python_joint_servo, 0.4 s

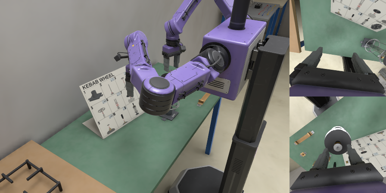R joints 138 11 59 119 -33 -66 120, 335 8 314, 0 0 -100, 33 95 0, 58. L joints 135 88 54 138 -43 -117 -91, 345 301 327, 0 0 -100, 0 -100 0, 94. Torso joints 814. Base. Camera -180 1020 865, 47 -69 -55, -83 -56 0
right.servo_j([2.405, 0.185, 1.026, 2.080, -0.572, -1.153, 2.089])
right.gripper.move(0.058)
left.servo_j([2.361, 1.536, 0.944, 2.402, -0.746, -2.041, -1.590])
left.gripper.move(0.094)
torso.move(0.814)
base.move(0.000, 0.000, 0.000)

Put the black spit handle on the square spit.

right.servo_j([2.319, 0.352, 1.002, 1.987, -0.603, -1.317, 1.784])
left.servo_j([2.361, 1.533, 0.944, 2.399, -0.746, -2.039, -1.591])
